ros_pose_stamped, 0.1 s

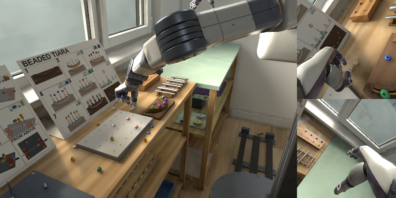R 431 -281 356, 0 0 -100, 100 0 0, 96, tips 15 -12 123, 21 106 124, 4 106 125, -13 107 122, -28 104 102. L 572 240 22, 0 1 -100, -87 50 0, 9, tips 17 -30 106, 18 -64 108, 6 -43 74, -10 -41 66, -22 -39 59. Base. Camera 113 969 475, 41 -80 -44, -89 -45 -1
right_pose: {position: {x: 0.4311, y: -0.2810, z: 0.3558}, orientation: {x: -0.707, y: -0.707, z: 0.000, w: 0.000}}
right_gripper: {position: 0.0960}
right_thumb: {thumb_x: 0.0149, thumb_y: -0.0120, thumb_z: 0.1231}
right_index: {index_x: 0.0211, index_y: 0.1057, index_z: 0.1242}
right_middle: {middle_x: 0.0039, middle_y: 0.1063, middle_z: 0.1253}
right_ring: {ring_x: -0.0125, ring_y: 0.1067, ring_z: 0.1216}
right_little: {little_x: -0.0281, little_y: 0.1044, little_z: 0.1022}
left_pose: {position: {x: 0.5724, y: 0.2405, z: 0.0216}, orientation: {x: -0.499, y: 0.866, z: 0.004, w: 0.005}}
left_gripper: {position: 0.0091}
left_thumb: {thumb_x: 0.0171, thumb_y: -0.0295, thumb_z: 0.1064}
left_index: {index_x: 0.0178, index_y: -0.0640, index_z: 0.1077}
left_middle: {middle_x: 0.0062, middle_y: -0.0433, middle_z: 0.0744}
left_ring: {ring_x: -0.0096, ring_y: -0.0406, ring_z: 0.0661}
left_little: {little_x: -0.0216, little_y: -0.0391, little_z: 0.0593}
base: {forward: 0.0000, left: 0.0000, turn_left: 0.000}

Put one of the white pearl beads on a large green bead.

right_pose: {position: {x: 0.4311, y: -0.2810, z: 0.3557}, orientation: {x: -0.707, y: -0.707, z: 0.000, w: 0.000}}
left_pose: {position: {x: 0.5722, y: 0.2409, z: 0.0145}, orientation: {x: -0.499, y: 0.866, z: 0.004, w: 0.005}}
left_thumb: {thumb_x: 0.0171, thumb_y: -0.0290, thumb_z: 0.1060}
left_index: {index_x: 0.0177, index_y: -0.0635, index_z: 0.1077}
left_middle: {middle_x: 0.0061, middle_y: -0.0434, middle_z: 0.0745}
left_ring: {ring_x: -0.0097, ring_y: -0.0406, ring_z: 0.0662}
left_little: {little_x: -0.0214, little_y: -0.0391, little_z: 0.0594}
base: {forward: 0.0000, left: -0.0001, turn_left: 0.000}
